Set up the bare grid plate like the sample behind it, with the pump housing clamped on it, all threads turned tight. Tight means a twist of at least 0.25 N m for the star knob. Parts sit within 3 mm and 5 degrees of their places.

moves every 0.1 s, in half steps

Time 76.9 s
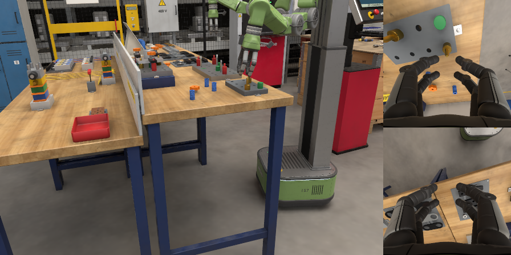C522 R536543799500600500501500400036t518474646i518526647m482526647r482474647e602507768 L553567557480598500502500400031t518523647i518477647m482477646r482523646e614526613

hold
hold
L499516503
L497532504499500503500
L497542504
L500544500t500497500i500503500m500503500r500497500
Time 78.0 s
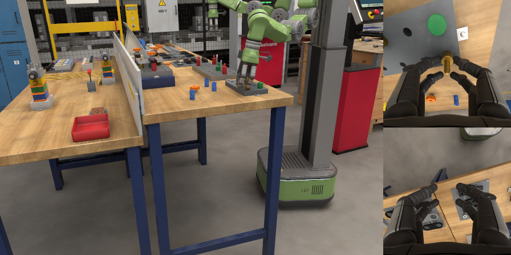C522 R536543799500600500501500400036t518474646i518526647m482526647r482474647e602507768 L552580557479598499502500400020t518518646i518482646m482487645r482513645e616533615

Lt500490497i500513496m500509497r500491497
Lt500489497i500514496m500507498r500493498
Lt500489496i500516494m500505498r500495498
Lt500488496i500518494m500505498r500494498
Lt500488495i500519492m500507497r500493497
L501496502
L501476502t500486494i500521491m500509496r500492496
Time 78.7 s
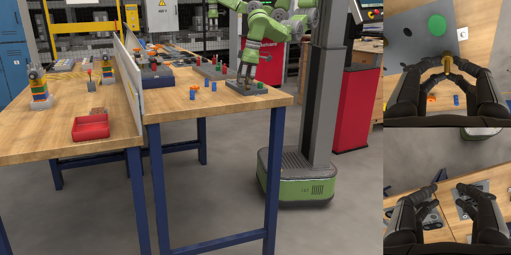C522 R536544799500600500501500400036t518474646i518526647m482526647r482474647e602507768 L552580557479598499502500400018t518517646i518483646m482494643r482506643e616532615

L500456509500498500500t500485493i500522490m500510495r500490495
L498454539500490500500t500484494i500523490m500511495r500489495
L492464576502482499500
L488472605501478497500
L487478619501474497500
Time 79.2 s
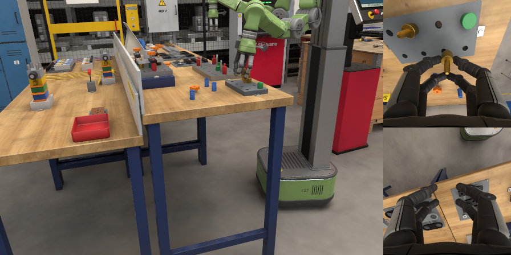C522 R536543799500600500501500400036t518474646i518526647m482526647r482474647e602507768 L550571571480598497513500401018t518517647i518483646m482494643r482505643e618531623

L487484624501472497500
L486484622502472499500
L488484621504472498500
L489484623504472498500
L489486623502472499500t500485494i500523490m500513494r500487494
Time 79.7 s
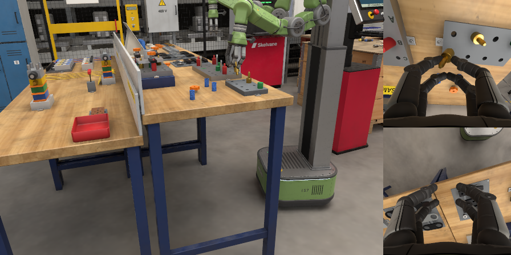C522 R536544799500600500501500400036t518474646i518526647m482526647r482474647e602507768 L546567603483598492538499408013t518514646i518485646m482494643r482505643e624530639

L486486622502474499500
L487484624503472501500
L489484623503472501500
L489486623502472499500
L489484623500472500500
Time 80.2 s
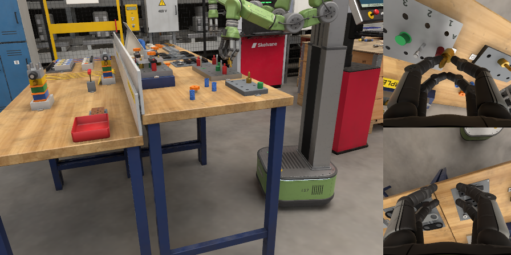C522 R536544799500600500501500400036t518474646i518526647m482526647r482474647e601507768 L543563636485598488561499421013t518514646i518485646m482494643r482505643e626525648

L489484623501472502500
L488486621501474502500
L489494614501476502500
L490508599501478502500
L496534572503484501500
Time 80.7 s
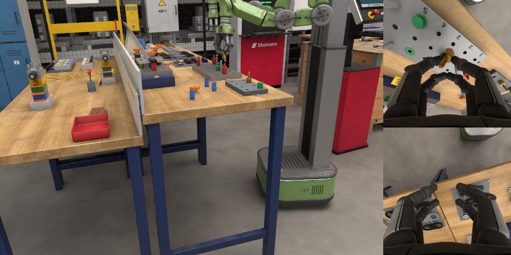C522 R536544799500600500501500400036t518474646i518526647m482526647r482474647e602507768 L539562666487598483578499437013t518514646i518485646m482494643r482505643e619521656

L499552543503490501500
L500548518
L502530504
L504518498500500500500
L504512498
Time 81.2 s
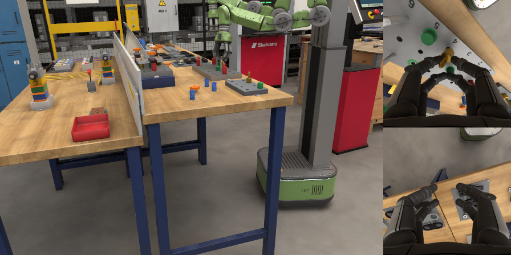C522 R536544799500600500501500400036t518474646i518526647m482526647r482474647e602507768 L539572672488598483581500441013t518514646i518485646m482494643r482505643e618525658

L502506499
L502504499
hold
L503504496
hold
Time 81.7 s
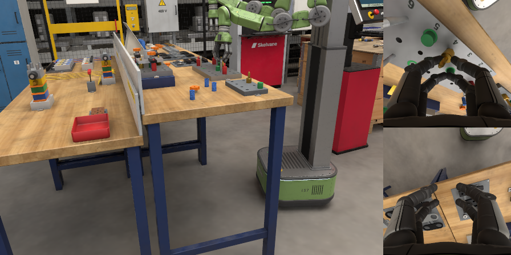C522 R536544799500600500501500400036t518474646i518526647m482526647r482474647e601507768 L539573673488598483581500441013t518514646i518485646m482494643r482505643e618525658

hold
L503500496502500504500
L504496495505500506500e511512495
L505496493510500511500
L507496492514500513500
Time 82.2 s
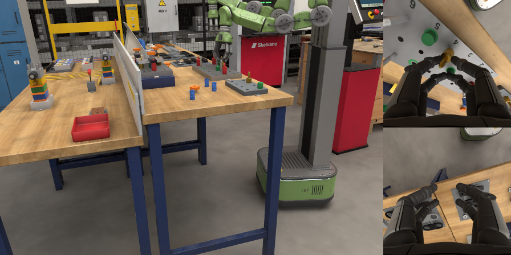C522 R536544799500600500501500400036t518474646i518526647m482526647r482474647e601508768 L539572672484598487581505441013t518514646i518485646m482494643r482505643e621527657

L507496492515500517500
L508498494515500517500
L508498494515500517500
L507500492514500515500
L506500495513500512500
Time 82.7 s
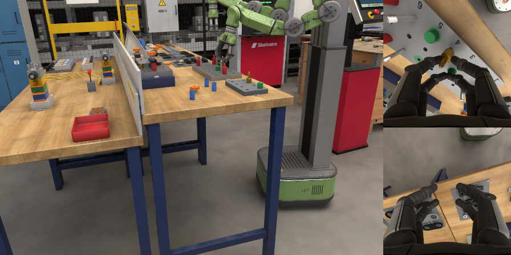C522 R536544799500600500501500400036t518474646i518526647m482526647r482474647e601507768 L540572671470595501578525443013t518514646i518485646m482494643r482505643e632532652

L504498495509500509500
L503498496505500506500
L503500496505500504500
L504500498
Le496528502
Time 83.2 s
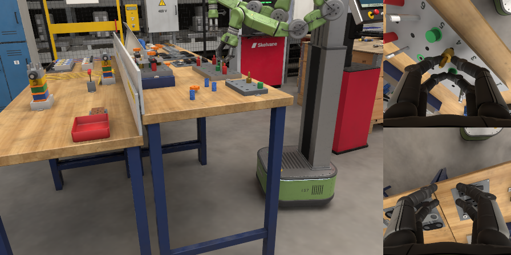C522 R536544799500600500501500400036t518474646i518526647m482526647r482474647e601507768 L540572671465593506577533445013t518514646i518485646m482494643r482505643e636534651

Le494528501
L502498499501500502500
hold
hold
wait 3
L503498496
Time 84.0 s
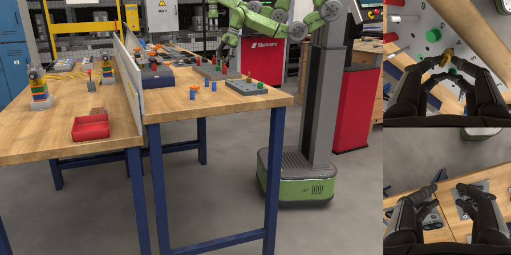C522 R536544799500600500501500400036t518474646i518526647m482526647r482474647e601507768 L540572671464593506577533445013t518514646i518485646m482494643r482505643e635536651

hold
hold
hold
L502502499
L502504499
L503506501
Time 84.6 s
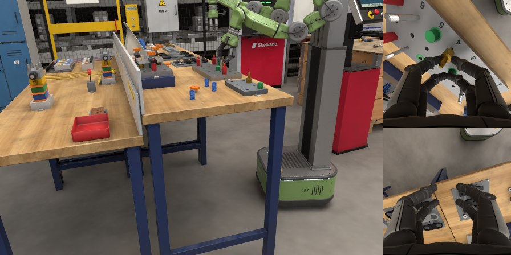C522 R536544799500600500501500400036t518474646i518526647m482526647r482474647e601507768 L540573671464593506577533445013t518514646i518485646m482494643r482505643e635537651

L503508501
L502508499
L504508498
L504508498
L502508499
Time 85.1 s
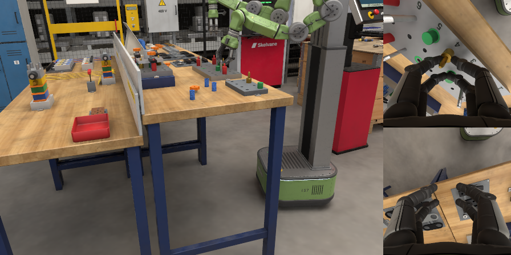C522 R536544799500600500501500400036t518474646i518526647m482526647r482474647e601507768 L541575671464593506577533445013t518514646i518485646m482494643r482505643e636537651

L501508497t500492497i500512495m500507497r500493497
L502508499t500499500i500501500m500501500r500499500
L502506499t500501500i500499500m500499500r500501500
Lt500502500i500498500m500499500r500501500
Lt500502500i500498500m500498500r500502500
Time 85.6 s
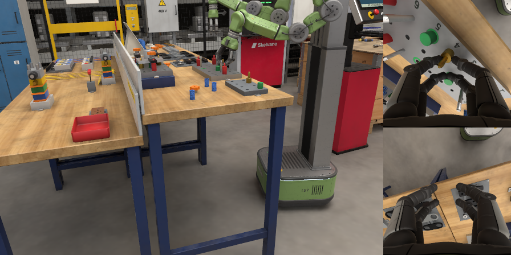C522 R536544799500600500501500400036t518474646i518526647m482526647r482474647e601507768 L540577671464593506577533445017t518516647i518483647m482492644r482507644e636538651

Lt500503500i500498500m500498500r500502500
Lt500507500i500492500m500489501r500512501
L504500498i500491500m500488502r500513502
Li500494500m500489502r500512502
Li500499500m500493502
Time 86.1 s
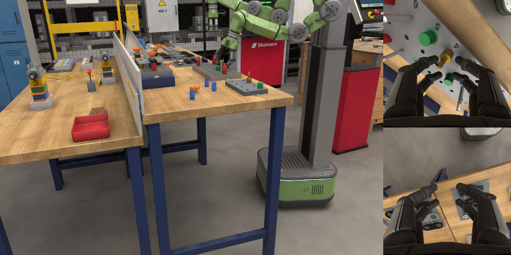C522 R536544799500600500501500400036t518474646i518526647m482526647r482474647e601507768 L541577671464593506577533445033t518523647i518475647m482481645r482519645e636538651

Li500502500r500504501
L502486499
Re498498501 L502462499m500499500e487494502
L501438497m500499500
L499420494
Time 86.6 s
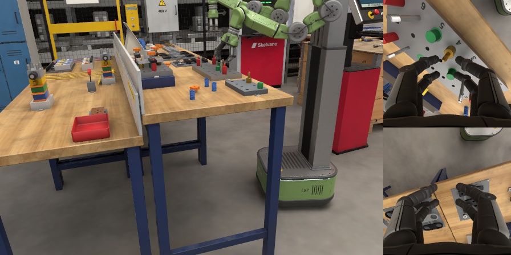C522 R536544799500600500501500400036t518474646i518526647m482526647r482474647e601507768 L540570671464593506576534445031t518523647i518476647m482477646r482523646e635537651

L497428472498500496500
L489454438497498495500
L486480406495496494500
L489498387494496492500
L500506377494496492500
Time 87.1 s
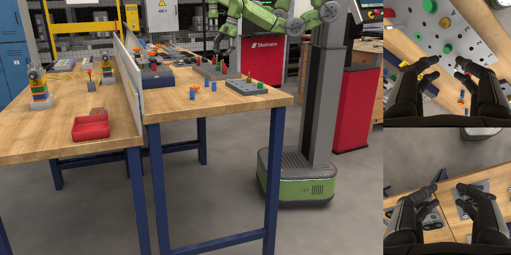C522 R536544799500600500501500400036t518474646i518526647m482526647r482474647e601507768 L538560653468595503579528445031t518523647i518476647m482477647r482523646e629531649

L510508376492496493500
L521510379492496493500
L530508379492496493500
L537508380492496493500
L541510382492496493500
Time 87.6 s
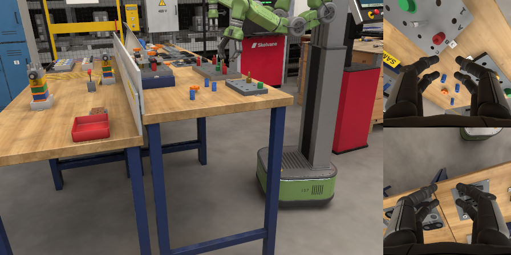C522 R536544799500600500501500400036t518474646i518526647m482526647r482474647e602507768 L544562620475597497582519447031t518523647i518476647m482477647r482523646e628530644

L545512387492496493500
L550510387491496491500
L553510388491496491500
L553510388491494491500
L552510386492494493500
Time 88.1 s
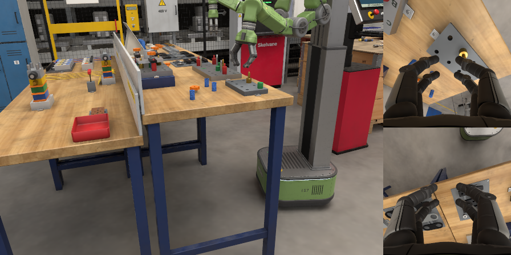C522 R536544799500600500501500400036t518474646i518526647m482526647r482474647e602507768 L557565589482598490585510449031t518523647i518476647m482477647r482523646e627531637

L550510387492496493500
L546508389489496492500
L542508389489496492500
L530510410493498495500
L517514449496498497500
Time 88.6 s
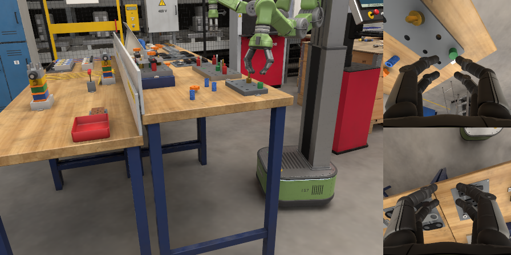C522 R536544799500600500501500400036t518474646i518526647m482526647r482474647e602507768 L568568561489598484587502451031t518523647i518477647m482477647r482523646e624531625

L507514478496498497500
L504510491
L503504496
L504502498498500501500
L502502499
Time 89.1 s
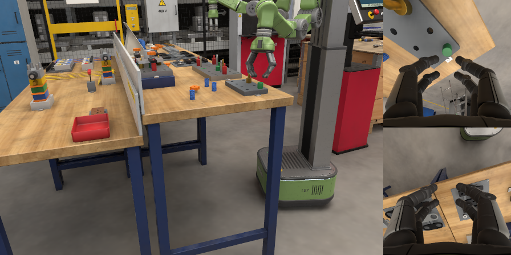C522 R536544799500600500501500400036t518474646i518526647m482526647r482474647e602507768 L569571557490598482587500452031t518523647i518477647m482477647r482523646e624532624

hold
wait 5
L501498502
hold
hold
hold
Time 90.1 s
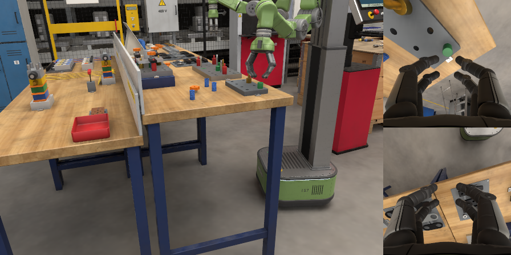C522 R536544799500600500501500400036t518474646i518526647m482526647r482474647e602507768 L569571557490598482587500452031t518523647i518477647m482477647r482523646e624532624

L503516501
L504534503t500497500i500503500m500503500r500498500
L503542501t500491500i500508500m500508500r500492500
L501538502t500493500i500506500m500506500r500494500
L501522502t500495498i500508498m500508498r500492498
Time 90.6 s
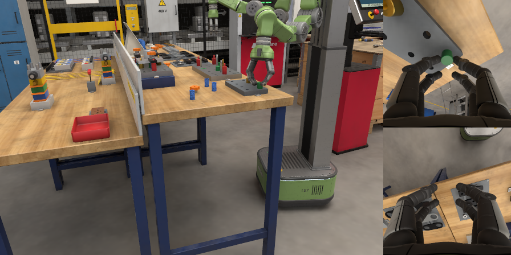C522 R536543799500600500501500400036t518474646i518526647m482526647r482474647e602507768 L569579558490598482587500452021t518518647i518481647m482483647r482517646e624535625

L503508501t500491496i500515494m500513495r500487495
Lt500486493i500523490m500519491r500481491
Lt500486494
Lt500484494i500524490m500511495r500489495
Lt500489496i500517494m500504499r500496499
Lt500493498i500511497m500498502r500502502
hold
L503496501
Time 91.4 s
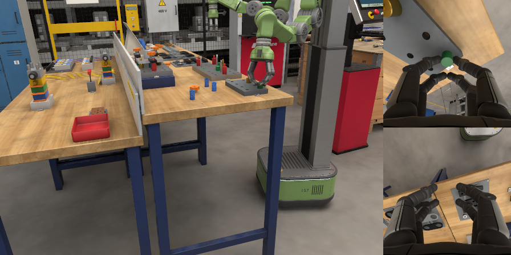C522 R536544799500600500501500400036t518474646i518526647m482526647r482474647e602507768 L569579558490598482587500452019t518517646i518482647m482492643r482508643e625536625

L501478502
L499454503
L497432511
L491426527
L478438554t500491497i500514495m500503499r500497499
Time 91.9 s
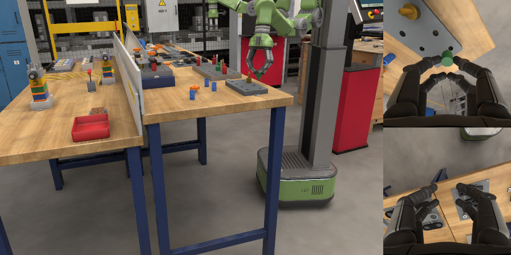C522 R536543799500600500501500400036t518474646i518526647m482526647r482474647e602507768 L567566561490598482588500452019t518517646i518482647m482492643r482508643e624531626

L466456578t500489496i500516494m500505498r500495498
L455478597t500487496i500518493m500507497r500493497
Re498498501 L450488609t500486495i500520492m500508496r500492496e492506538
L449494611t500485494i500523490m500510495r500490495e492508538
L449496611t500484493i500524489m500511494r500489494e490500534
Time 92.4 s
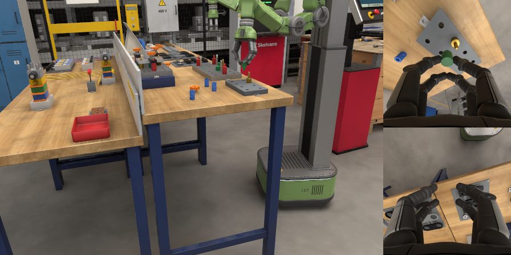C522 R536544799500600500501500400036t518474646i518526647m482526647r482474647e602507768 L554561588490598481588500452018t518517647i518482647m482494643r482506642e623529635

Re498496501 L447494612r500490495e484502531
L450496613e480498531
L449494611e476492528
L449494611
L449496611
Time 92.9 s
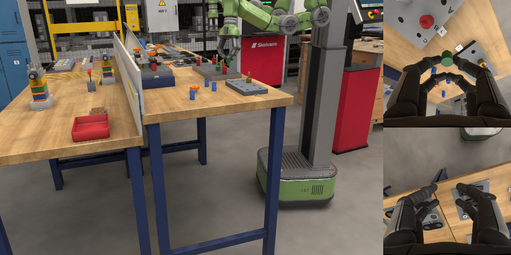C522 R536544799500600500501500400036t518474646i518526647m482526647r482474647e602506768 L540560618490598481588499452018t518517647i518483646m482494642r482506642e618528643

L448494614
L449494611501500502500
L449494611
L449494611
L451494610
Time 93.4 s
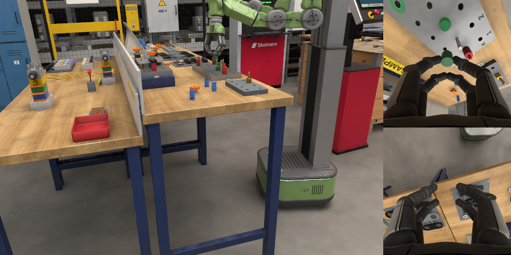C522 R536544799500600500501500400036t518474646i518526647m482526647r482474647e602507768 L526559649490598481588499452018t518517647i518483646m482494642r482506642e607522652

L451494610
L450496609
L455506597
L461522583
L475546556
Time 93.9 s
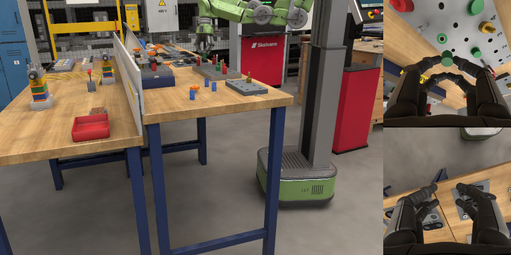C522 R536544799500600500501500400036t518474646i518526647m482526647r482474647e602507768 L513562675490598481588499452018t518517647i518483646m482494642r482506642e593515664

L486560530
L496552509
L502534499
L503520496
L503512496
